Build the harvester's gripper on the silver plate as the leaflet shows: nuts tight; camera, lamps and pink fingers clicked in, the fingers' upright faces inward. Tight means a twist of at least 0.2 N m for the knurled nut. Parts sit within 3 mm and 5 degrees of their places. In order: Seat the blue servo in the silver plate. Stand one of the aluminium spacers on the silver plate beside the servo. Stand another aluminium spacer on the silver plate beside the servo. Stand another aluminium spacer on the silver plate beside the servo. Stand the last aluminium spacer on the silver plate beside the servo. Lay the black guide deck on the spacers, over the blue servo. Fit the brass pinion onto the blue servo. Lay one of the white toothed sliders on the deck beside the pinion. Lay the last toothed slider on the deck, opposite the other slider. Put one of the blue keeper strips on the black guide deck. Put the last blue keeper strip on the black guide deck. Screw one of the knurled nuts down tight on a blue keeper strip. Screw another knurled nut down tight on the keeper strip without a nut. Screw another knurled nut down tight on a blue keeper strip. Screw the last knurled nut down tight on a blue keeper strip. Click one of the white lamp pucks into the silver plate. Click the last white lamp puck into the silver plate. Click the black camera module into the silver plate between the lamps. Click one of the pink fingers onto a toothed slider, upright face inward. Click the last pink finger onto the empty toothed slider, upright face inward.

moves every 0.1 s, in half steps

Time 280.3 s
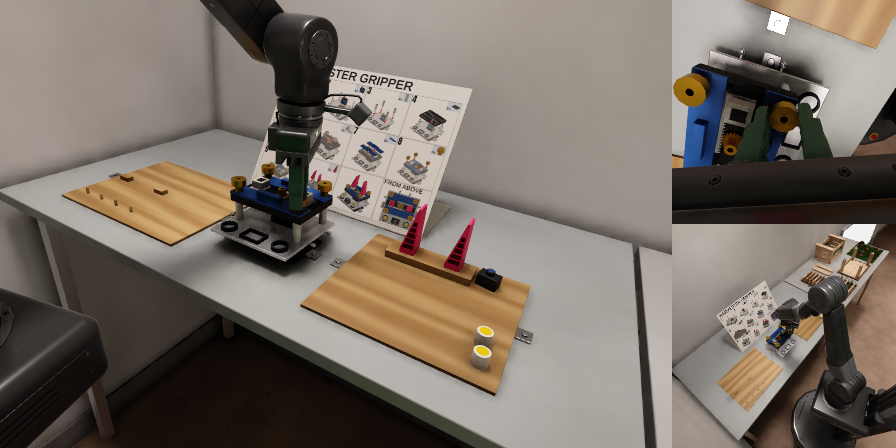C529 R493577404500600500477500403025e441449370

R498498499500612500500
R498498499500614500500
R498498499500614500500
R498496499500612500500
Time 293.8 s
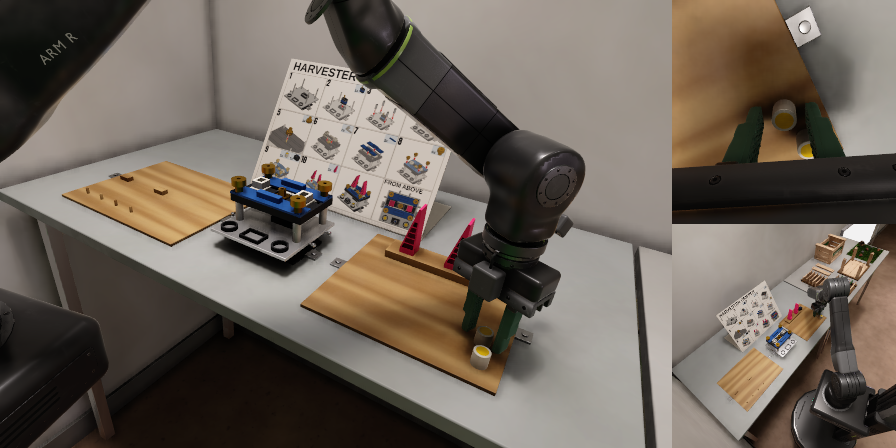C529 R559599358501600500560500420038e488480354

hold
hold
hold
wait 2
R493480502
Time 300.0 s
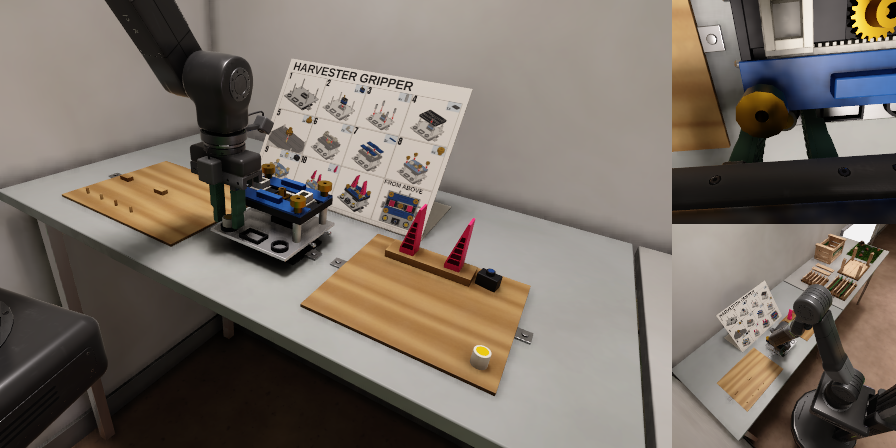C529 R463592411501600500586500449031e430452382

hold
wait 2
R501480496500500500508
R506460494
R525452480
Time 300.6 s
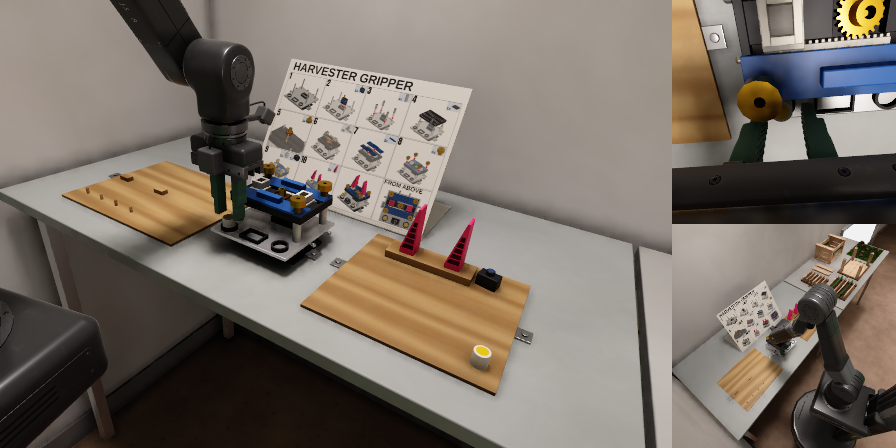C529 R464586410500600500586500449031e429449378

R548458466
R569470452
R580480443
R587488441
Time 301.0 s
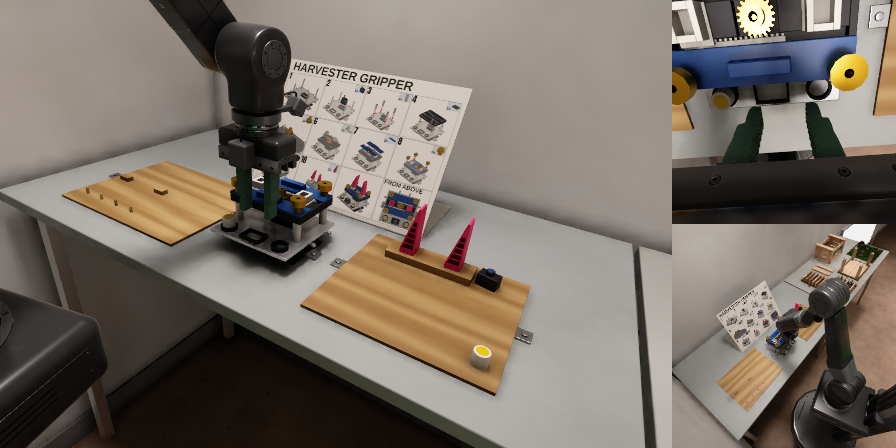C529 R480581400500600501586500449039e434447370

R588494439
R588498437
R588502437
R588504439
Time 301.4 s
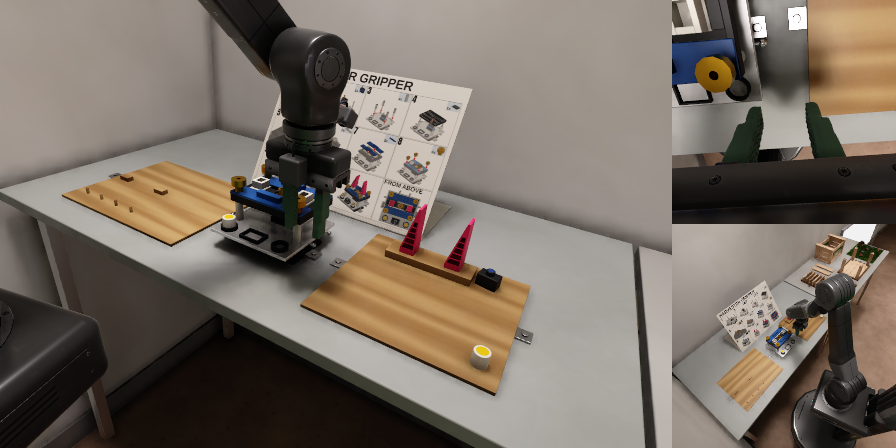C529 R499581387500600501586500449039e445449365

R588506439
R588508439
R588510439
R586512438
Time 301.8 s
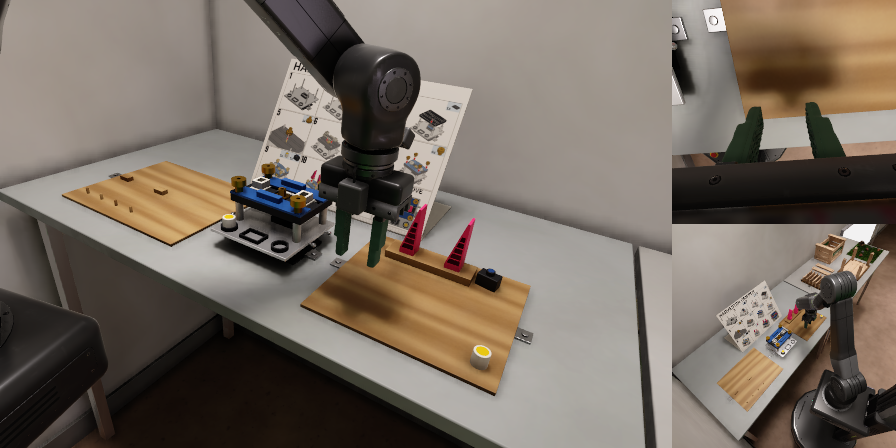C529 R518583374500600501586500449039e457454360

R585512440
R585514440
R585516440
R585518440
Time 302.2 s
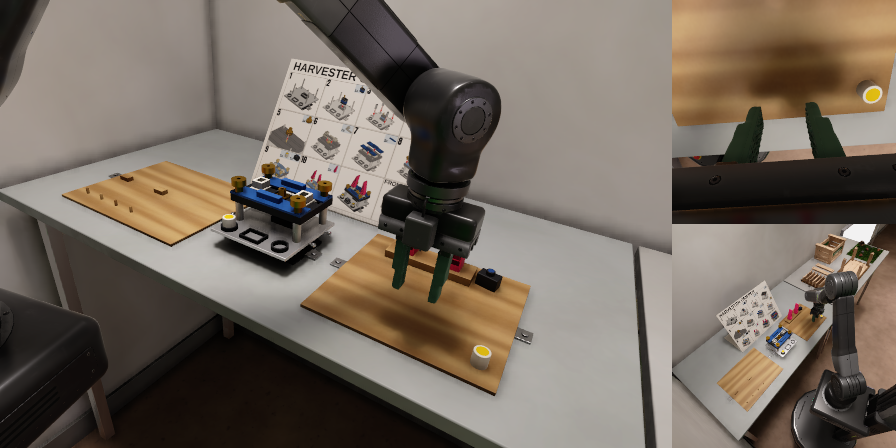C529 R537586361500600500586500449039e470461355

R583520441
R572522449
R559522457
R545522468
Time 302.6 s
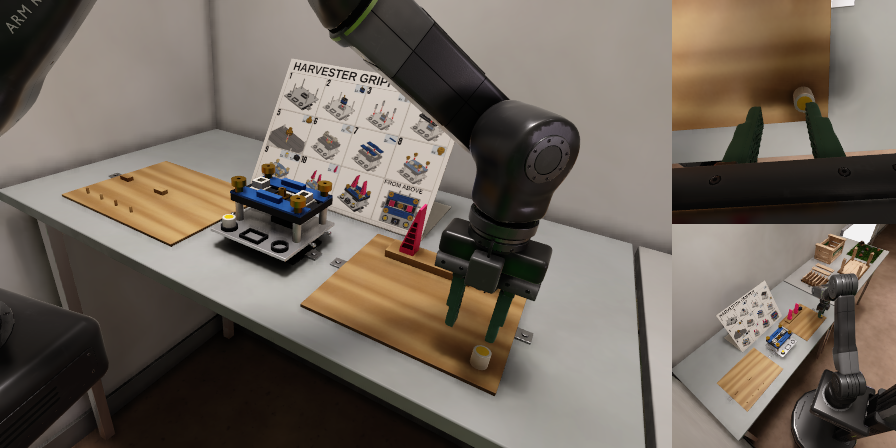C529 R552591350500600500586500449039e481470350

R530520478
R514512490
hold
hold
R498498499
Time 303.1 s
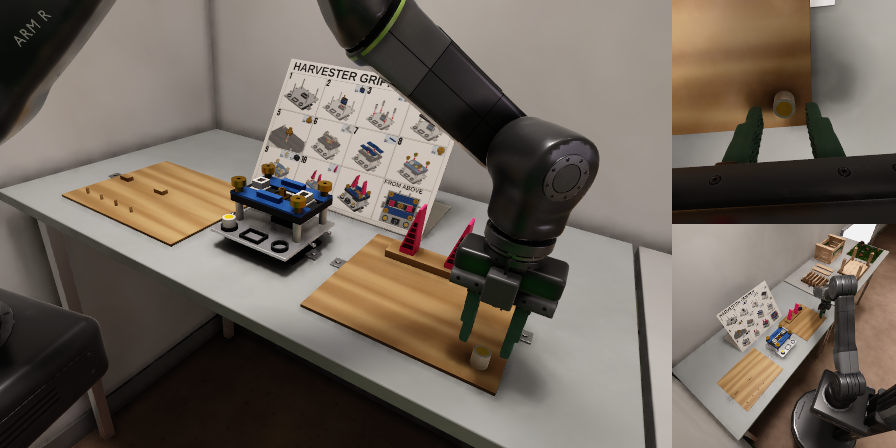C529 R555594348500600500586500449039e485474348

R498500499
R498508499
R498518499
R498522499
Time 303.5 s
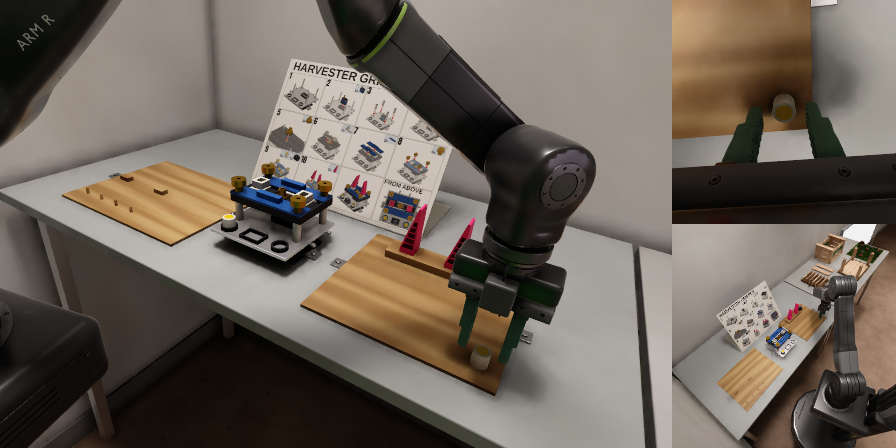C529 R555596348500600500586500449039e486475348

R498522499
R498514499
R498506499
hold
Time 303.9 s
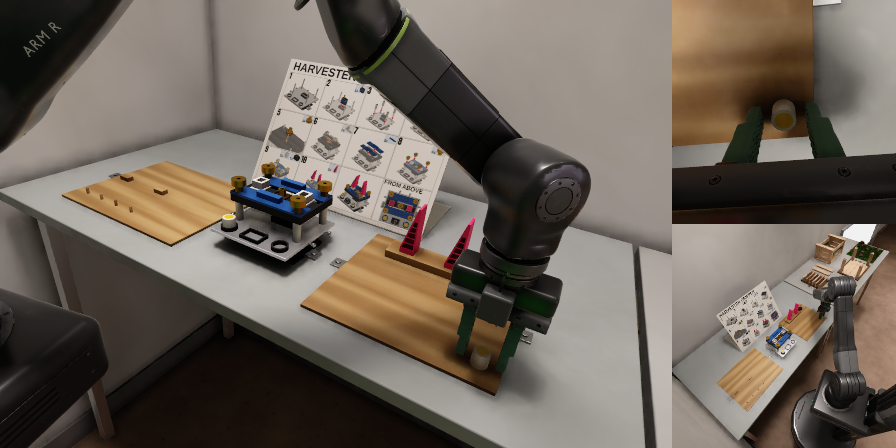C529 R555599348500600500586500449039e487477349

R498500499500500500462
hold
hold
hold
hold
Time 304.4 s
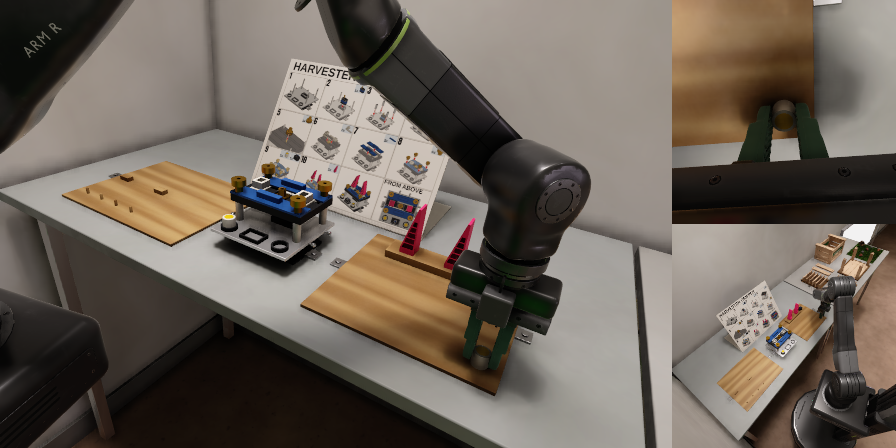C529 R555599348500600500586500449021e487477349

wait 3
R491484503
R479470513
R458464529
R437470543
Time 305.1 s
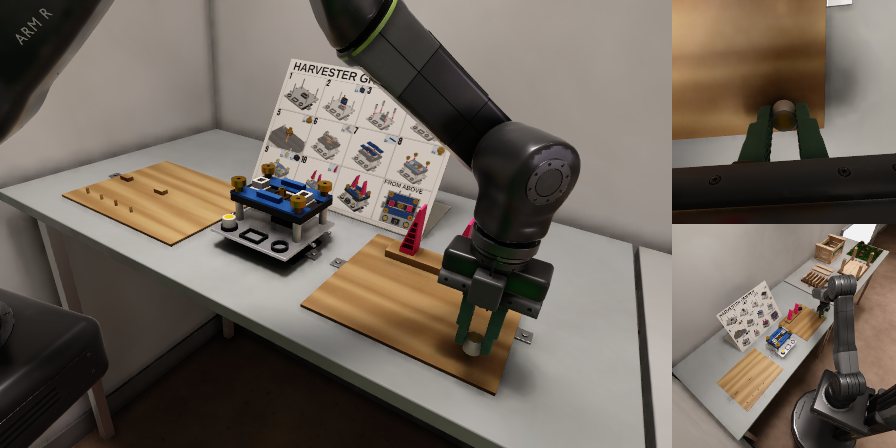C529 R551595351501600500586500449021e483472350

R420474555
R411476561
R407478564
R407482564
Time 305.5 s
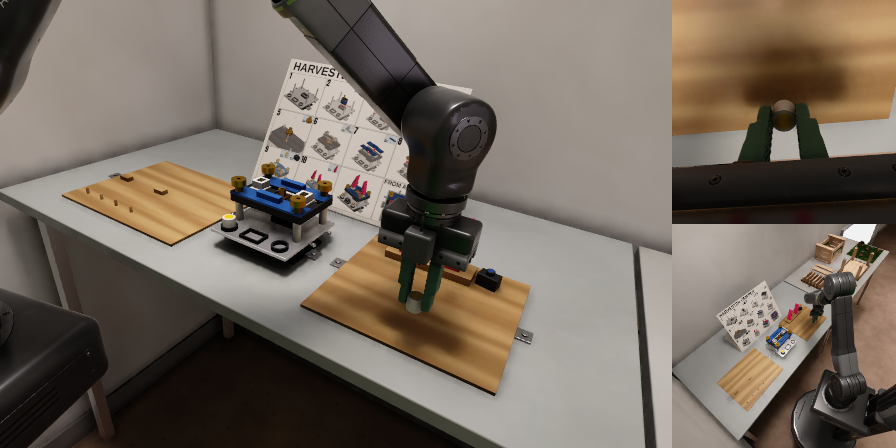C529 R533590364501600500586499449021e471462356

R407486564
R409486564
R407488564
R407490564
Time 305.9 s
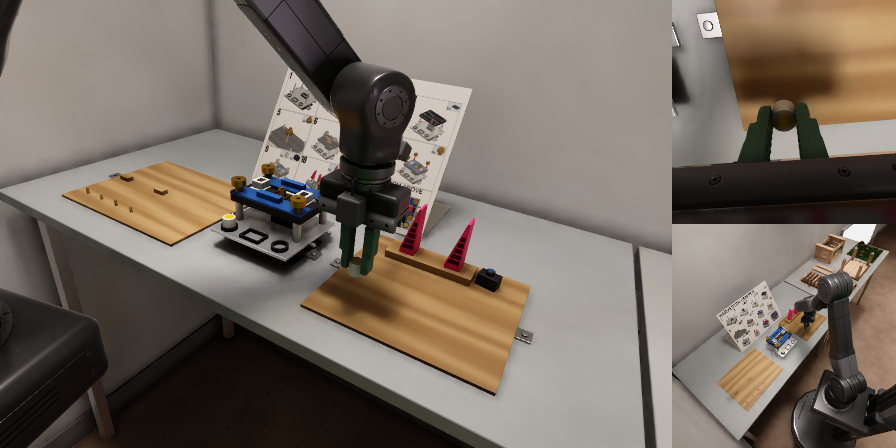C529 R514587378501600500586499449021e458455363

R408492562
R410494563
R418500557
R429504549
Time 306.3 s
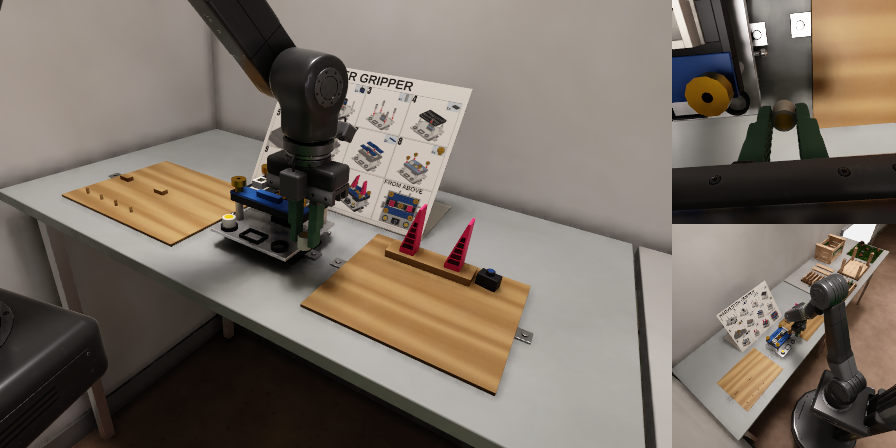C529 R495586392501600500586499449021e447452369

R445510536
R463512524
R482510511
R493504502
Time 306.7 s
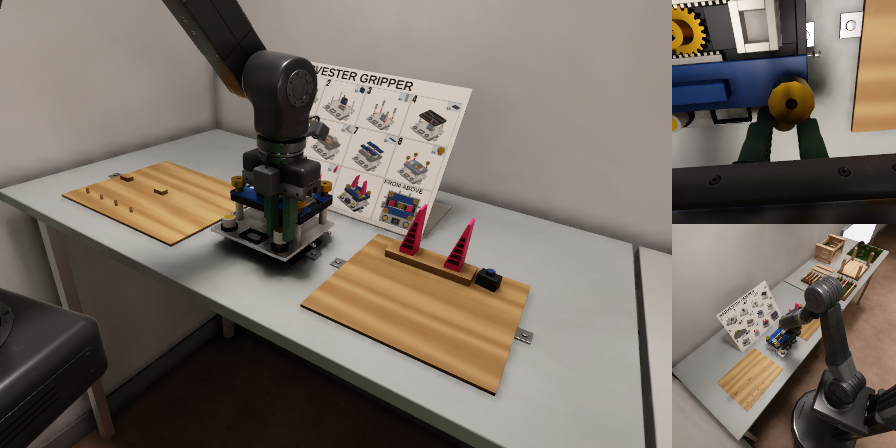C529 R487589398500600500586500449021e443452373

hold
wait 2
R498500499
R498504499
R498508499
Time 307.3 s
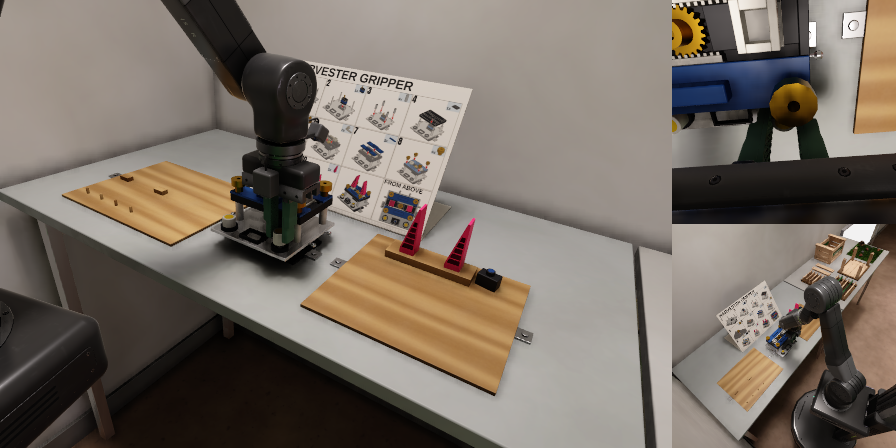C529 R487590398500600500586500449021e443452374

R499510498
R499510498
R498510499
R498510499
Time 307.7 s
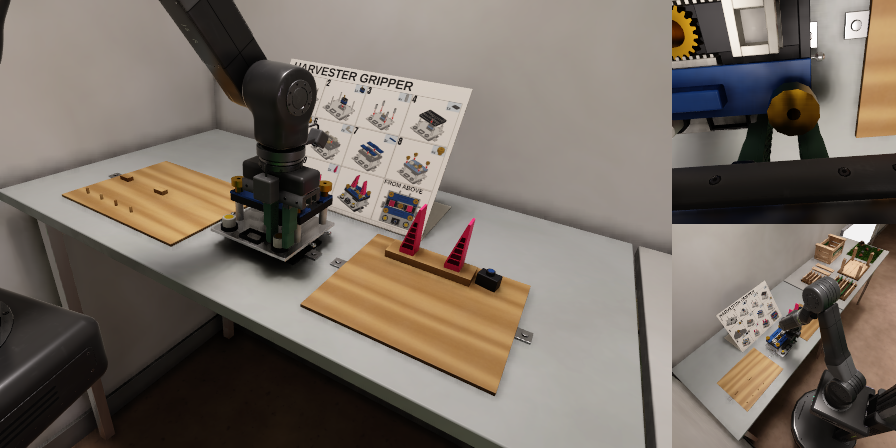C529 R487592397500600500586500449021e445453375

R498512499
R498516499
hold
R498512499
R498506499
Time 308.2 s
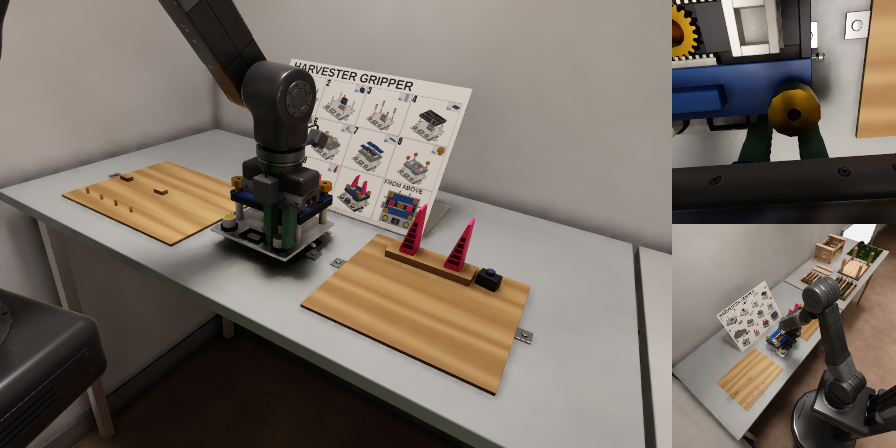C529 R487592397500600500586500449021e445454375

R498502499
R498498499
R498496499
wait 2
R498496499500500500510
hold
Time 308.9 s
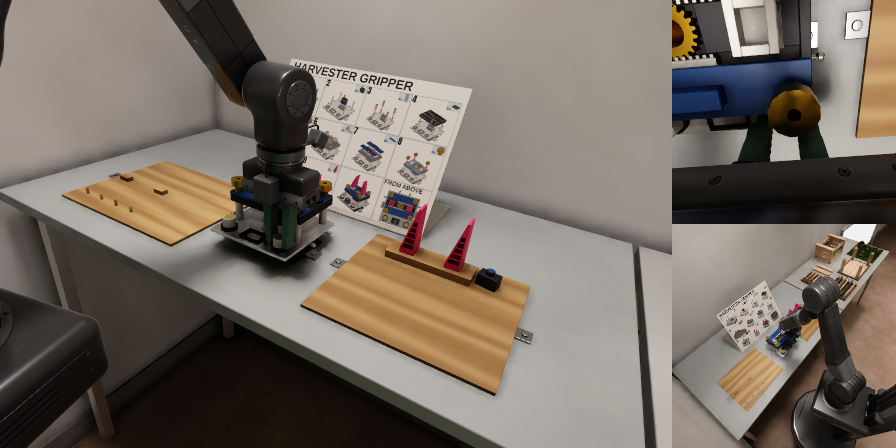C529 R487592397500600500586500449021e445454375

hold
hold
hold
hold
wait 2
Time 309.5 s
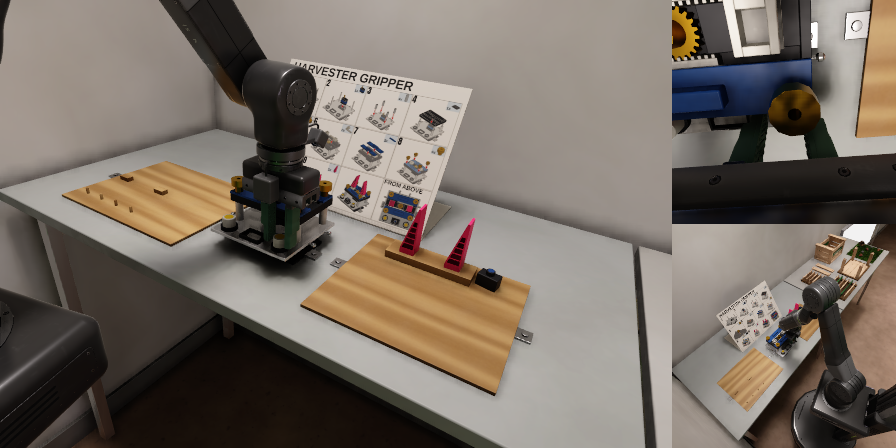C529 R487592398500600500586500449031e444453375

R499478498500500500508
R499456498
R499434498500504500500
R501424498500510500500
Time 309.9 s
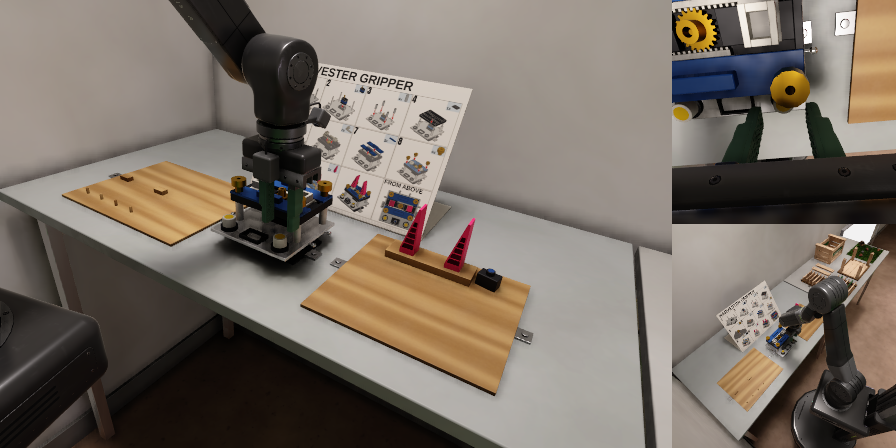C529 R487581397500600500585500447039e440449370

R509420498500520500500
R521422498500530500500
R543424496500540500500
R564426494500546500500
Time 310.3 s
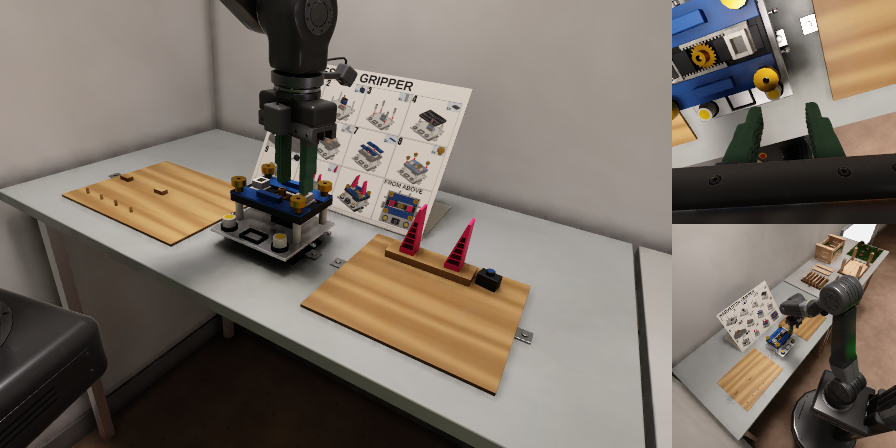C529 R494564397500600500570500428039e435444362

R584436492500550500500
R597452492500552500500
R605470492500554500500
R609484491500554500500
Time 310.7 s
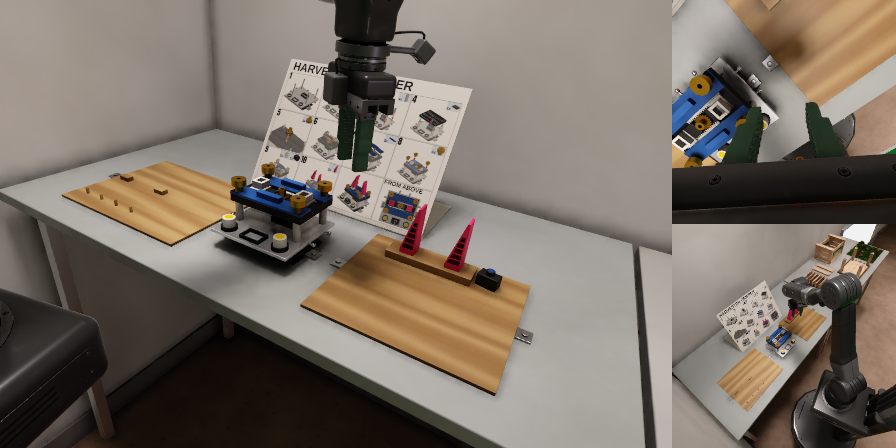C529 R515555395500600501537501407039e443446360

R609498491500554500500
R609506491500556500500
R607516491501556498500
R605526490501554498500
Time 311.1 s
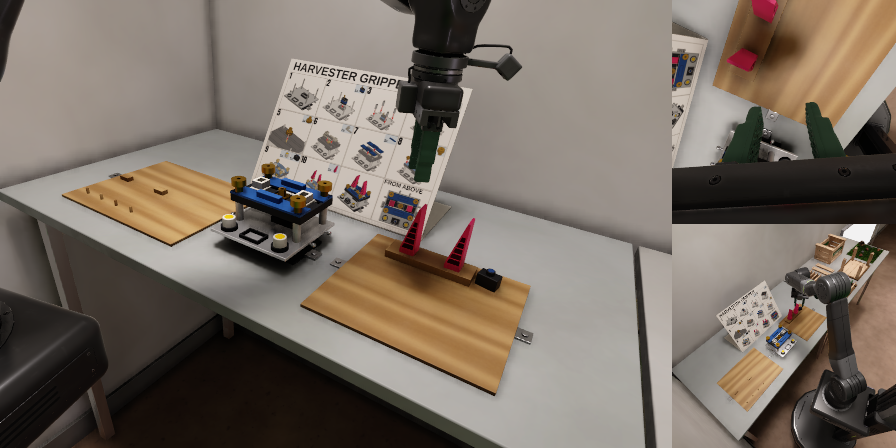C529 R539558394500600501496501400039e459456364

R603536492501554498500
R599544490498554499500
R592554492499552498500
R583562494501550498500
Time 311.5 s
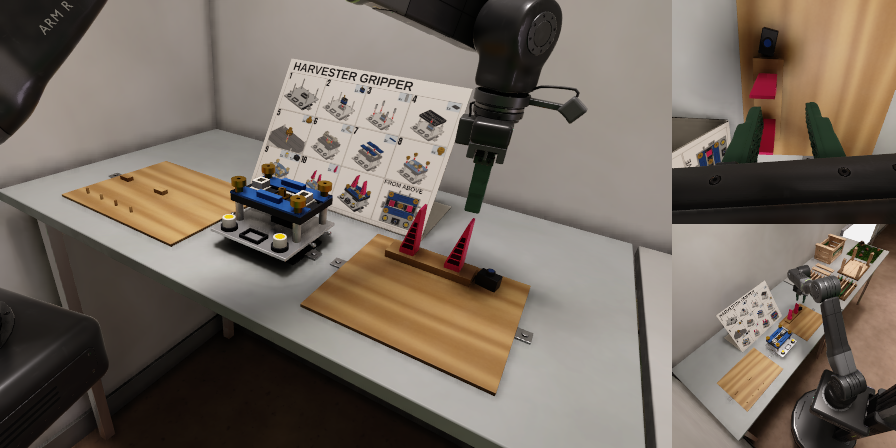C529 R560568392500600500457500410039e476472367

R569568494501546498500
R552570495501540498500
R532568497501528498500
R515564498501518498500
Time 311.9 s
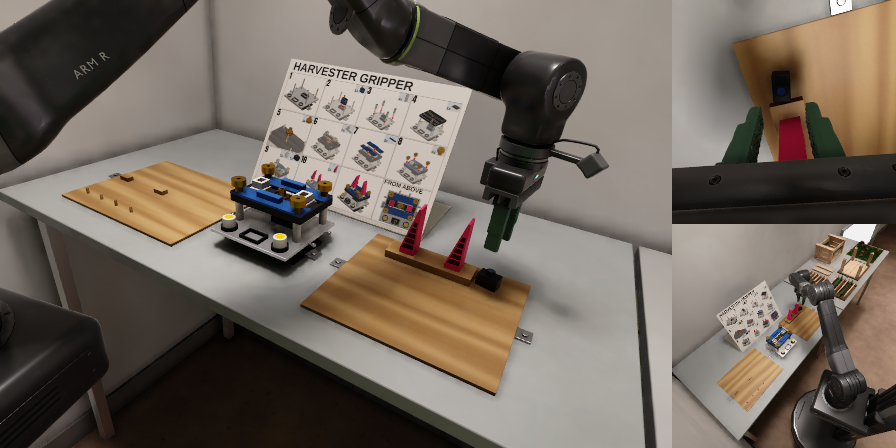C529 R571584391500600500435500424039e487488369

R504556499
R500546500501502498500
R498524499
hold
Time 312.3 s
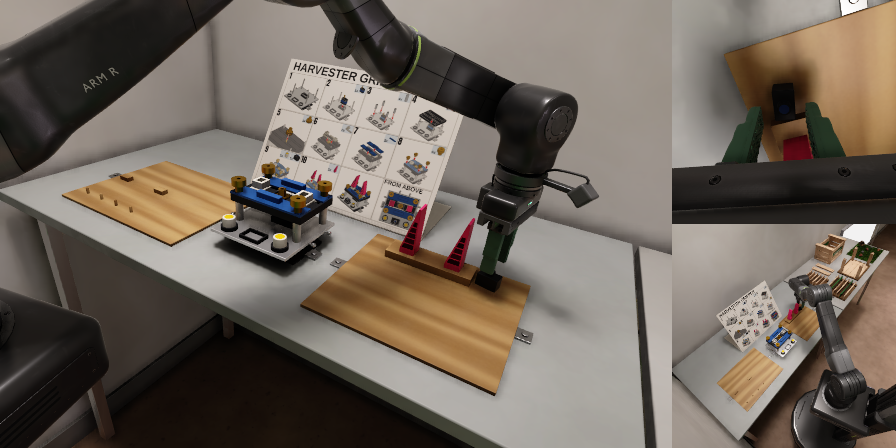C529 R571592391500600500433500425039e490493370

hold
hold
hold
R498512499
R498526499
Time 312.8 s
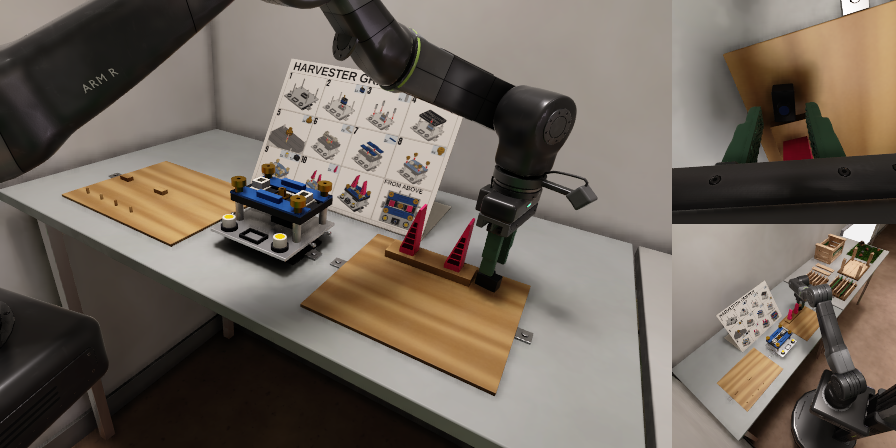C529 R571594391500600500434500425039e490493370

R498532499
R498528499
R497520497
hold
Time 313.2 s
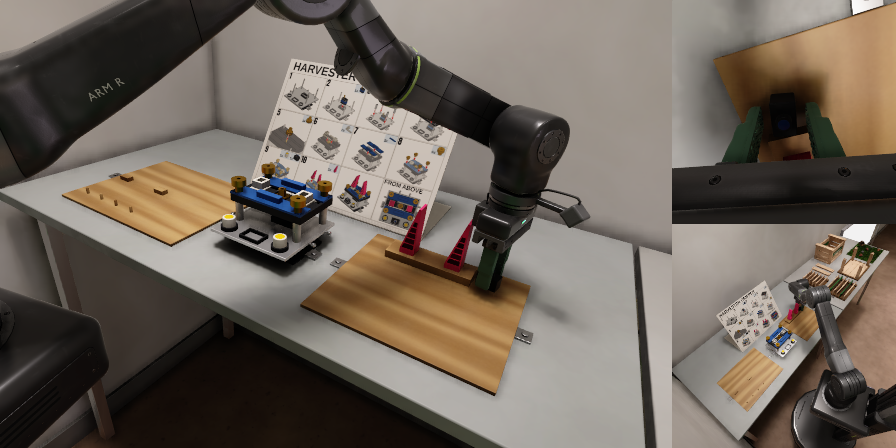C529 R571599391500600500434500425039e492496371

R498498499
R498498499500500500462
hold
hold
hold
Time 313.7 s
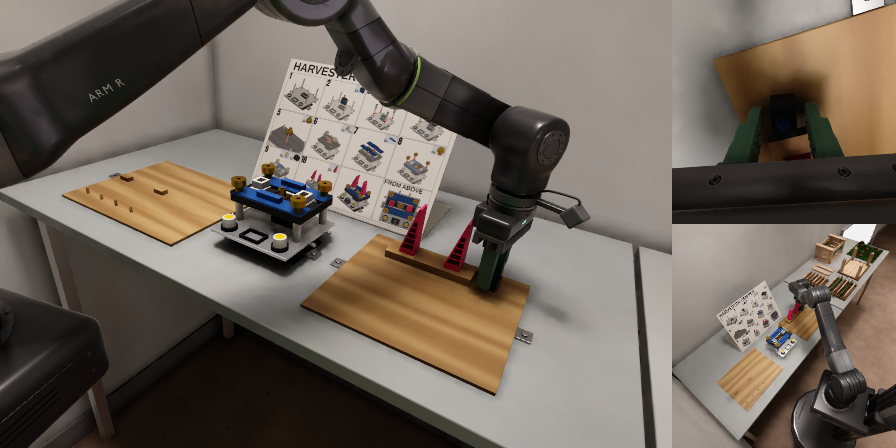C529 R571599391500600500434500425026e492497371

hold
hold
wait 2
R498486499
R496474499
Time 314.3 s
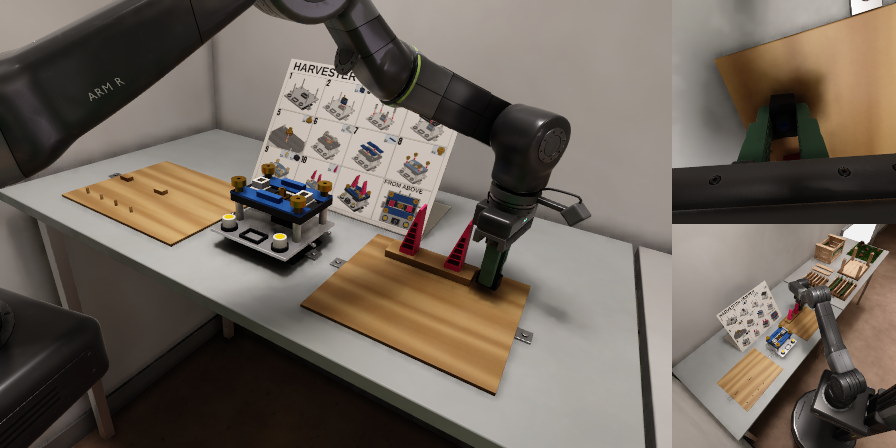C529 R571598391500600500434500425021e492496371

R488466490500498500500
R477466480500494500500
R462474466500488500500
R449486455500484500500
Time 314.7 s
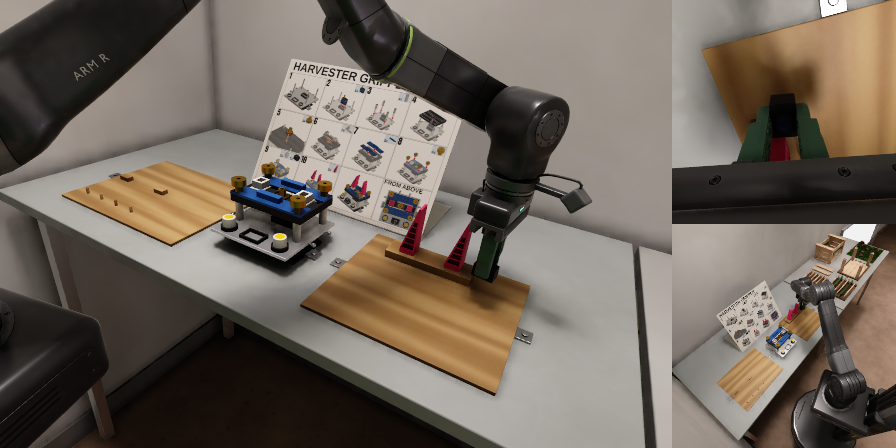C529 R566592386500600500438500421021e488488368

R442502451499484502500
R444512452499484502500
R456522459500486500500
R469522472500490500500
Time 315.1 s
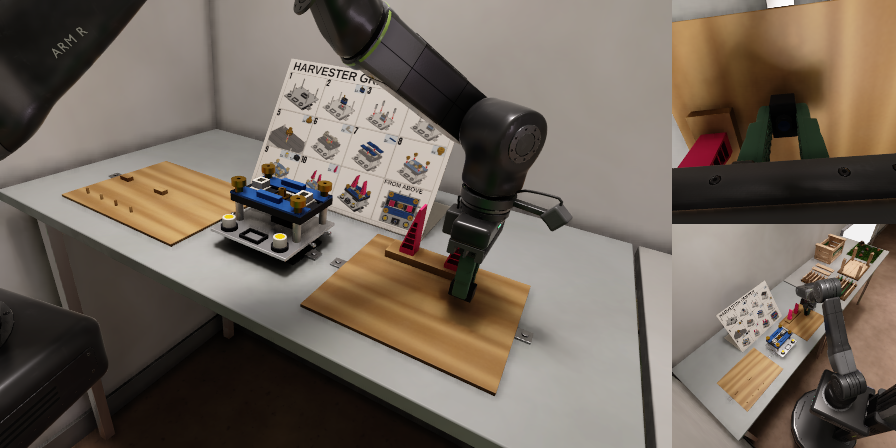C529 R555596377500600500447500415021e484479364

R480518483500494500500
R490510493
hold
R496500499
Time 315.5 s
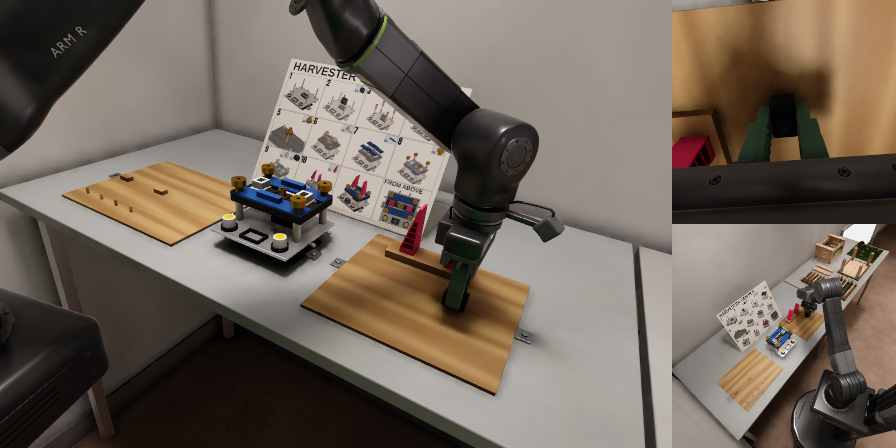C529 R554598376500600500449500414021e484479363

hold
hold
R500500500
R500504500
R499506498
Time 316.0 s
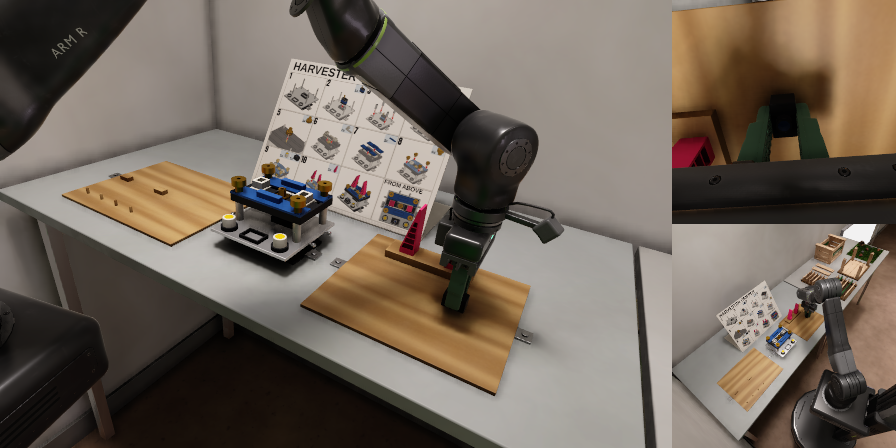C529 R554599376500600500449500414021e484480363

R499504498500498500531
hold
hold
hold
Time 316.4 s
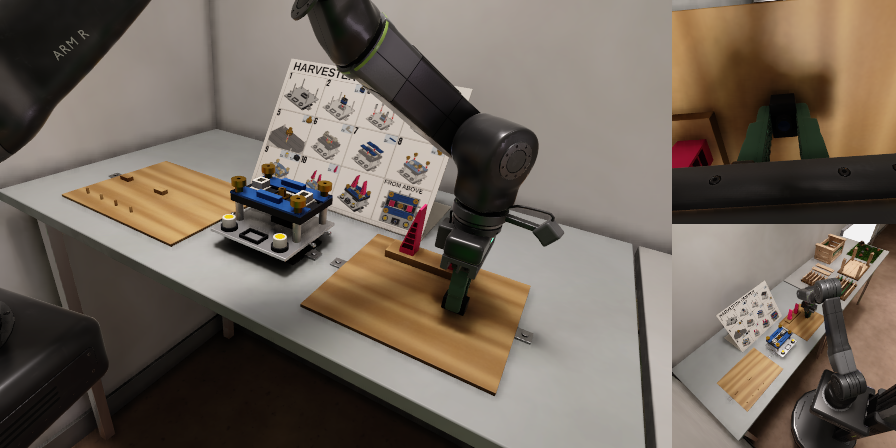C529 R554599375500600500450500414027e485480364

hold
hold
R498498499501494498500
R498498499501458498500
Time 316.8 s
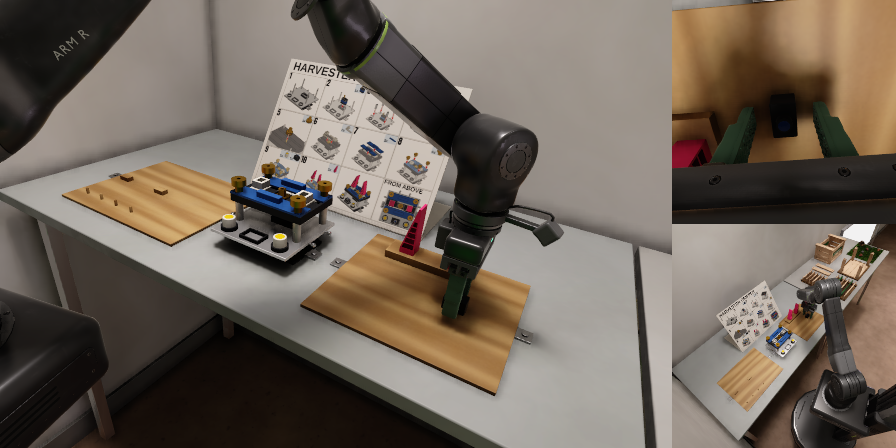C529 R554600375500600500451500413052e485480363

R496498499500418500500
R496498499500398500500
R498498499500394500500
R498498499500394500500
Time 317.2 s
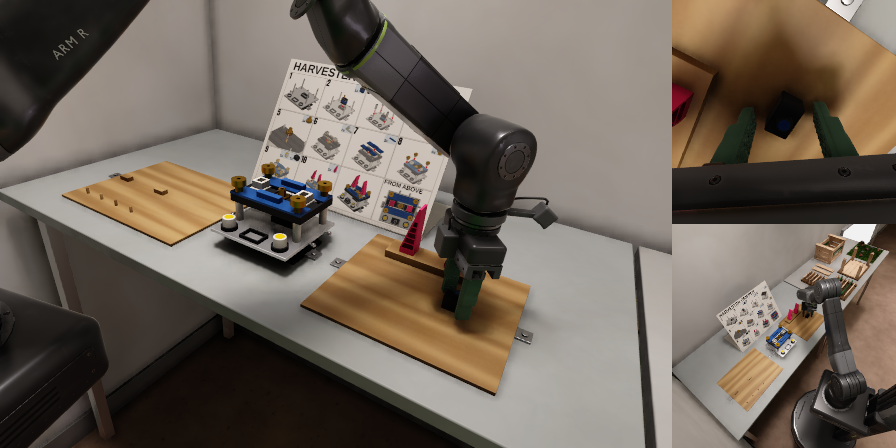C529 R554600376500600500517500402052e485480363

R498498499500394500500
R498498499500394500500
R498498499500402500500
R498498499500438500500
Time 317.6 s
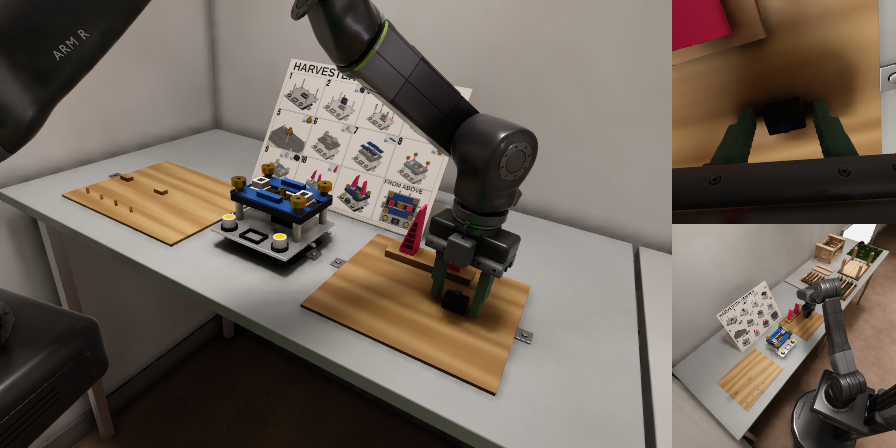C529 R554600376500600500581500441052e485480364

hold
hold
hold
R499496498501500498500
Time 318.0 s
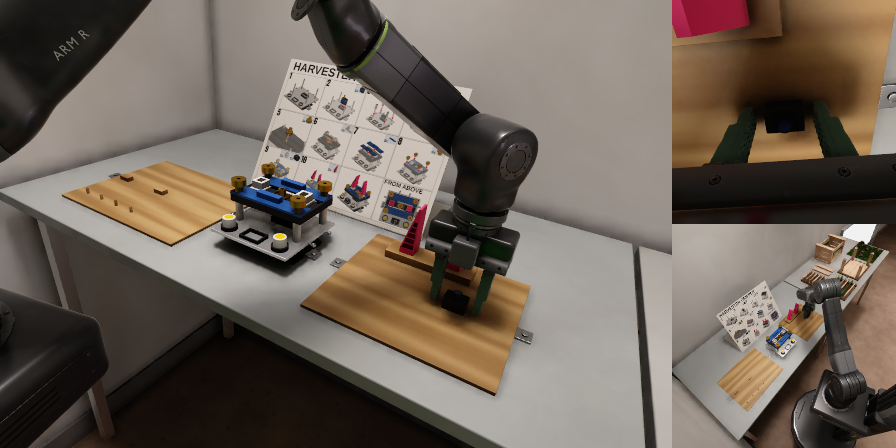C529 R554600376500600500586500449052e485480364

R499496498501500498460
R498496499501500498460
R498498499500500500460
R498498499500500500460
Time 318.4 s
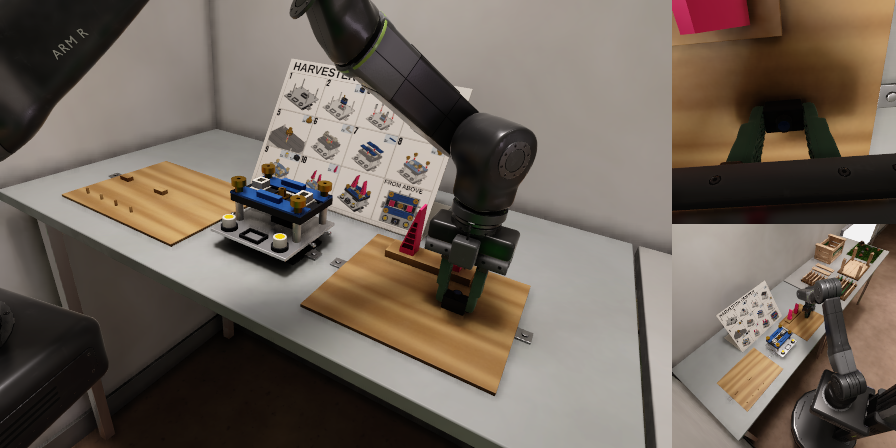C529 R554599376500600500586500450033e484480364

R498498499500500500490
R496498499500500500490
R498498499500500500490
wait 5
R492480500
R480462504
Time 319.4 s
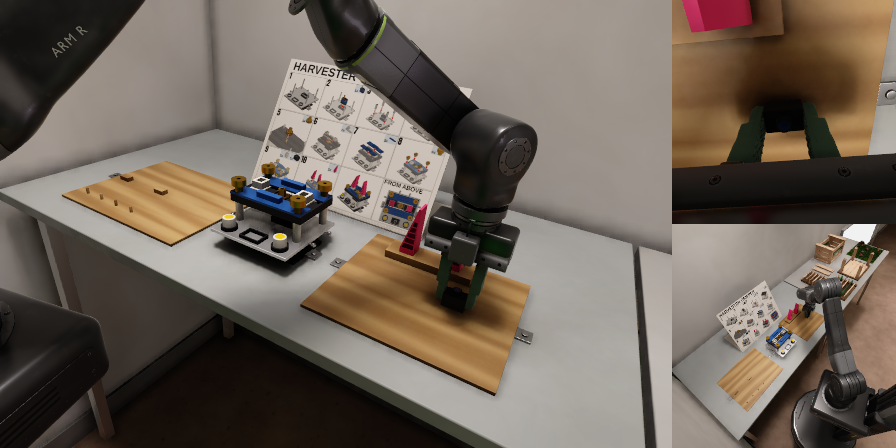C529 R553597376500600500586500449033e484479363

R460448513
R440444519
R423440525
R413440530
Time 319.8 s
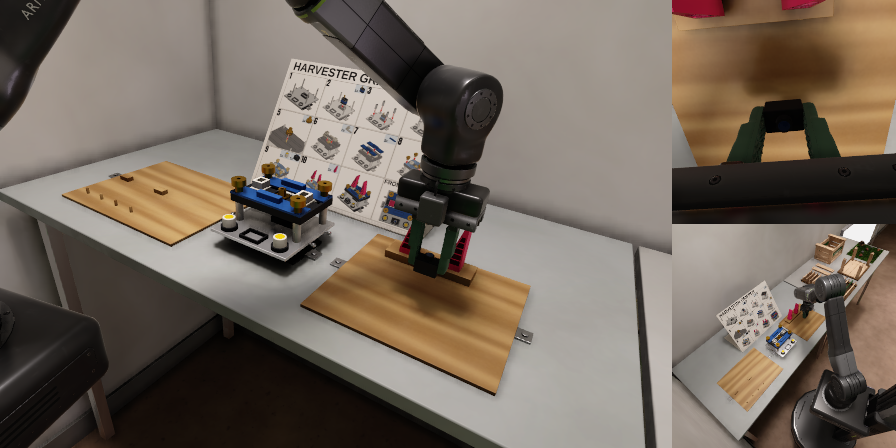C529 R540585381501600500586499449033e473467364

R409442531
R407446532
R404448534
R402452533
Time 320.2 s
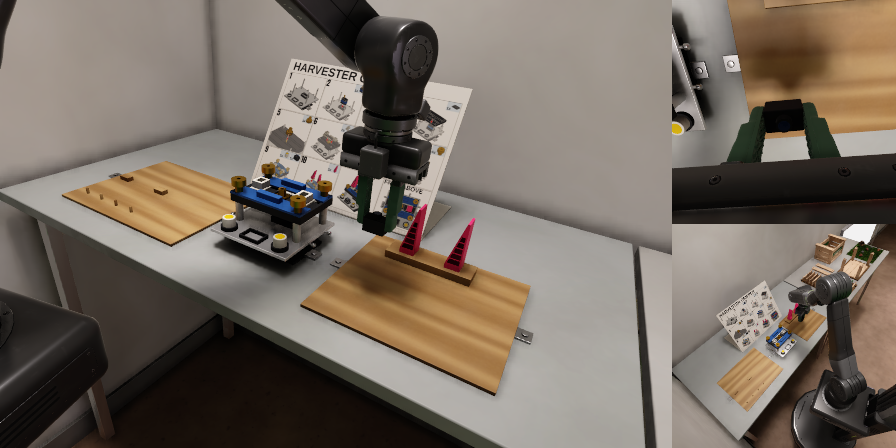C529 R520574388501600500586499450033e457455364

R400458532
R400462534
R399470536
R397480536
